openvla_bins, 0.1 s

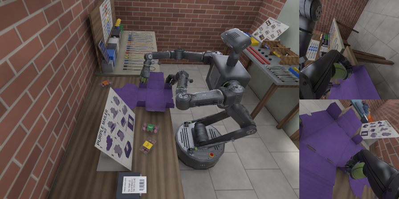R -41 -149 1392, -22 71 66, -3 68 -74, 0, tips 15 40 124, 22 52 125, 5 53 124, -13 52 122, -28 51 109. L 177 -127 1395, -45 63 63, 2 71 -70, 0, tips 15 -40 124, 20 -52 125, 5 -53 124, -12 -53 122, -28 -50 109. Base. Camera 905, 4 -73 -68

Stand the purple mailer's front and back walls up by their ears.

131 127 128 129 127 128 0 128 128 128 128 128 128 128 128 128 128 128 128 128 128 128 122 124 125 128 125 129 0 128 128 128 128 128 128 128 128 128 128 128 128 128 128 128 128 128 128
